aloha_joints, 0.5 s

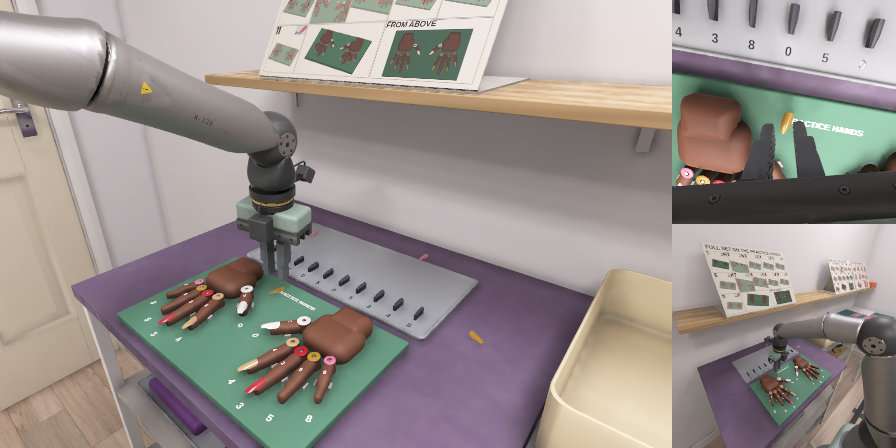R joints -24 15 -20 103 11 62 -15, 505 72 56, 1 8 -100, 25 -96 -7, 17. Torso joints 299. Base. Camera 125 -398 414, 68 60 -42, 65 -76 -2
[-0.420, 0.258, -0.356, 1.800, 0.187, 1.090, -0.267, 0.15, 0.299, 0.000, 0.000, 0.000]

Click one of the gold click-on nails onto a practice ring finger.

[-0.497, 0.274, -0.413, 1.784, 0.126, 1.107, 0.190, 0.15, 0.299, 0.000, 0.000, 0.000]
